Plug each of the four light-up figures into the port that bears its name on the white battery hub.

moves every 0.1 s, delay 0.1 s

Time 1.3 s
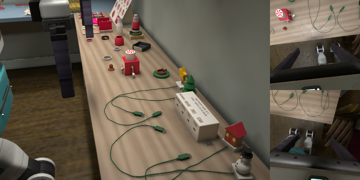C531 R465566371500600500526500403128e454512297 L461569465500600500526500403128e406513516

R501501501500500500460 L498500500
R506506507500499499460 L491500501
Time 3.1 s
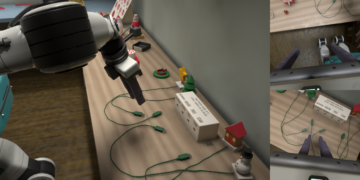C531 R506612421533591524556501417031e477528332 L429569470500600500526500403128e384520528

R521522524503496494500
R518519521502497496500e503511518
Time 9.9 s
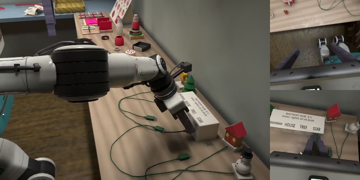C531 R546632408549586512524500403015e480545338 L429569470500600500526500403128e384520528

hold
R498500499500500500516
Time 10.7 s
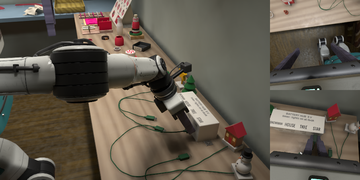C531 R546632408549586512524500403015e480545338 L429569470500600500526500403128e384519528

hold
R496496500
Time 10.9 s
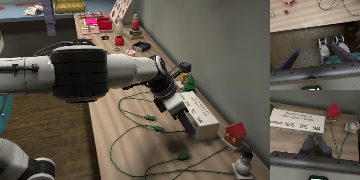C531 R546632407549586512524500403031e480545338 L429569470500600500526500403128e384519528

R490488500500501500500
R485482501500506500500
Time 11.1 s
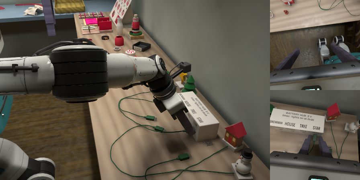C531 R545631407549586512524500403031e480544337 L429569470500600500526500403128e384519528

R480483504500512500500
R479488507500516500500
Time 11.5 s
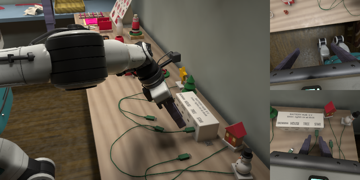C531 R537624409550586505508500400031e480539339 L429569470500600500526500403128e384519528

R483500510500518501500
R483502510499518500500
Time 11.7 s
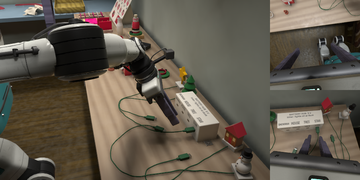C531 R533624411550586497494501400031e479539345 L429569470500600500526500403128e384519528

R483502511499518500500
R482502512500518500500
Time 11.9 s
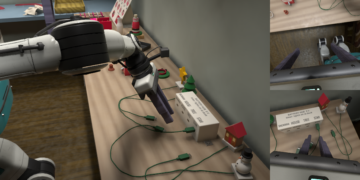C531 R529624413549586490480500402031e479539351 L429569470500600500526500403128e384519528

R481503512501517500500
R482503512500515500500
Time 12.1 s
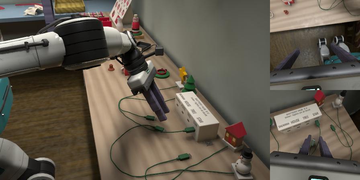C531 R525624416547586483467500406031e478540358 L429569470500600500526500403128e384519528

R483502511500512500500
R488501508500508500500
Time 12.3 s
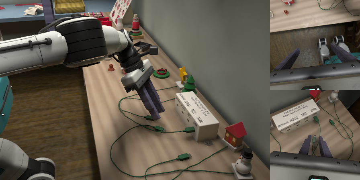C531 R521625418545586478455500410031e477542363 L429569470500600500526500403128e384519528

R495501504
R499501501
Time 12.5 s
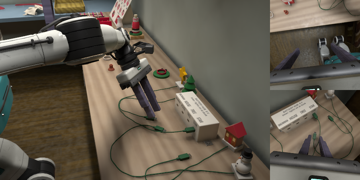C531 R518625420544586475450500414031e476543367 L429569470500600500526500403128e384519528

hold
hold
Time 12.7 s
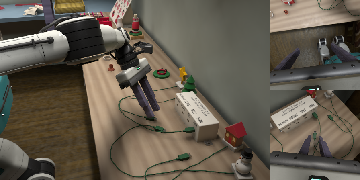C531 R518625420543586475449500414031e475543368 L429569470500600500526500403128e384519528

R504507499500500500494
R507514498
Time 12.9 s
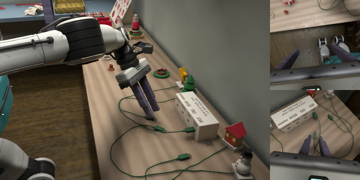C531 R518626420543586475449500414031e475543367 L429569470500600500526500403128e384519528

R508517498
R507516498
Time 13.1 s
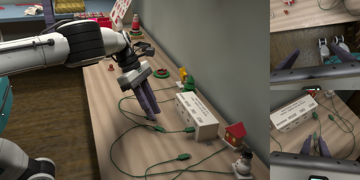C531 R519629420543587474449500414025e475545368 L429569470500600500526500403128e384519528

R505515498
R503513497
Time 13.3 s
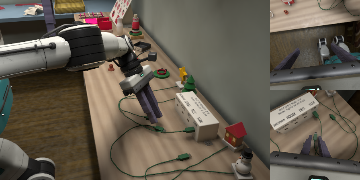C531 R521632419543587474449500414025e475547368 L429569470500600500526500403128e384519528

R502512497
R502510497
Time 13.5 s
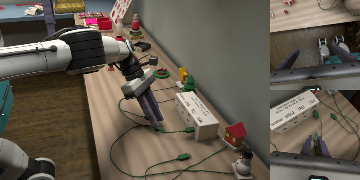C531 R521635419543587475449500414025e476549368 L429569470500600500526500403128e384519528

R502508498
R502506498
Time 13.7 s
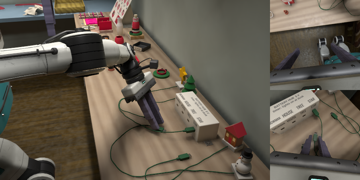C531 R522638418543587475449500414025e476550368 L429569470500600500526500403128e384519528

R501504499
hold
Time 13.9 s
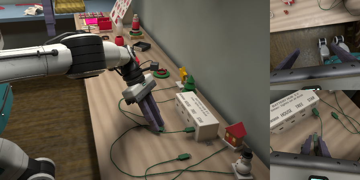C531 R522639418543587475449500414025e476551368 L429569470500600500526500403128e384519528

hold
R500499500500500500475
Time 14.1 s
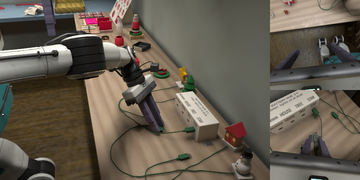C531 R522639418543587475449500414025e476551368 L429569470500600500526500403128e384519528

hold
R500500500
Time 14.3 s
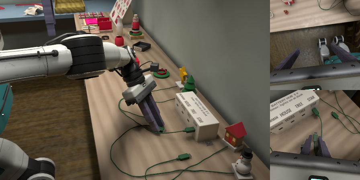C531 R522639418543587475449500414025e476551368 L429569470500600500526500403128e384519528

hold
hold
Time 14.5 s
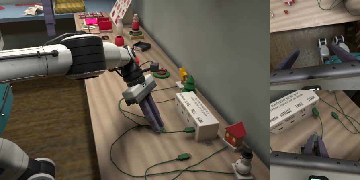C531 R522639418543587475449500414016e476551368 L429569470500600500526500403128e384519528

hold
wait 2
R500492503500497500500
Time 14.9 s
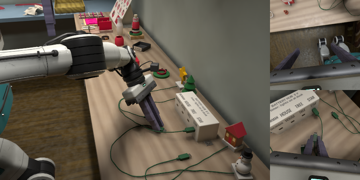C531 R522639418543587475449500414015e476551368 L429569470500600500526500403128e384519528

R500483507500494500500
R501481512500490500500
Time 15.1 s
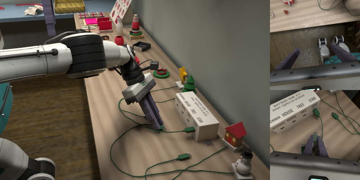C531 R522637419544586476452500412015e476550368 L429569470500600500526500403128e384519528

R500485516500486500500
R501490517500484500500
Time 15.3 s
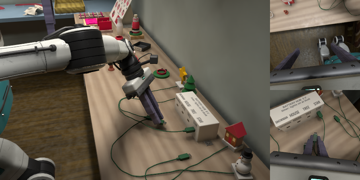C531 R522633422546586480460500408015e476548367 L429569470500600500526500403128e384519528

R500495518500483500500
R500498518500484500500
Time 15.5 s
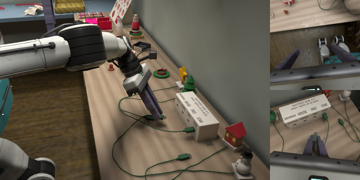C531 R522631425548586486472500404015e476546366 L429569470500600500526500403128e384519528

R501500518500484500500
R503501517500483500500
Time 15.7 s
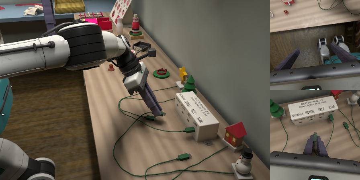C531 R522631429550586492484500401015e476545366 L429569470500600500526500403128e384519528

R505501516500483500500
R509501516500484500500
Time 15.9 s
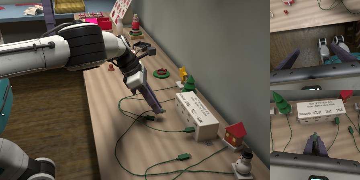C531 R523631433550586498497500400015e476545366 L429569470500600500526500403128e384519528

R512501515501484500500
R515501513501485500500
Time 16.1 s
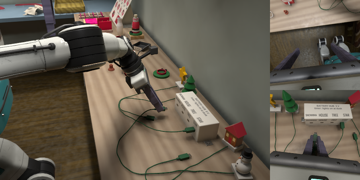C531 R525631437550587504509500400015e476546365 L429569470500600500526500403128e384519528

R517501510500488500500
R515501507500493500500
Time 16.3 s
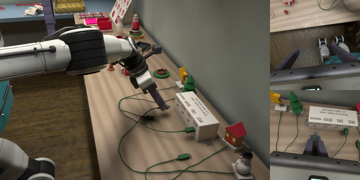C531 R529631439549587510520500402015e477547365 L429569470500600500526500403128e384519528

R511501504
R506500502
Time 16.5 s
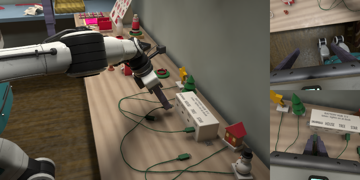C531 R532632441548587512524500403015e477549365 L429569470500600500526500403128e384519528

hold
R500500500
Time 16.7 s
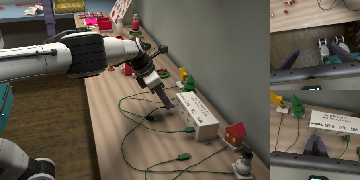C531 R533632441549587512524500403015e476549366 L429569470500600500526500403128e384519528

hold
R501500500
R504500500
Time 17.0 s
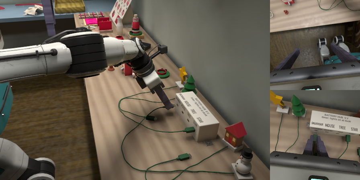C531 R533632441549587512524500403015e476549366 L429569470500600500526500403128e384519528

R506501501
R507501502
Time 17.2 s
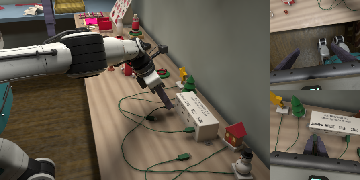C531 R534632441549587512524500403015e476549366 L429569470500600500526500403128e384519528

R507500502
R507500501
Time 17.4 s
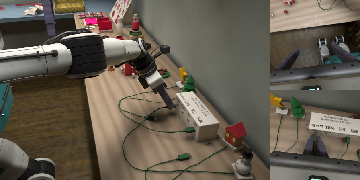C531 R535632442549587512524500403015e476550367 L429569470500600500526500403128e384519528

R508501502500500499500
R509501502500500498500
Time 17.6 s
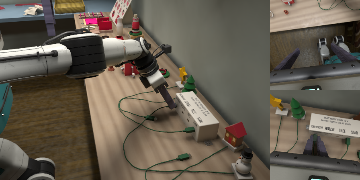C531 R536632442548587512524500403015e476551368 L429569470500600500526500403128e384519528

R509501502
R511501502501500498500
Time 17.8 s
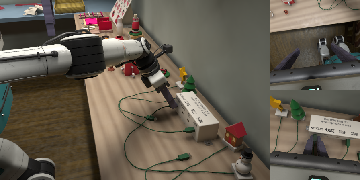C531 R537632442549586512524500403015e475551369 L428569470500600500526500403128e384519528

R513501502501500497500
R514501502
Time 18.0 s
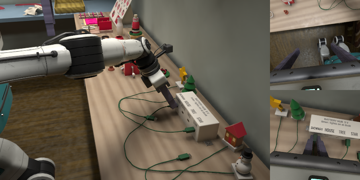C531 R537632442549587511524499403015e475552369 L428569470500600500526500403128e384519528

hold
hold
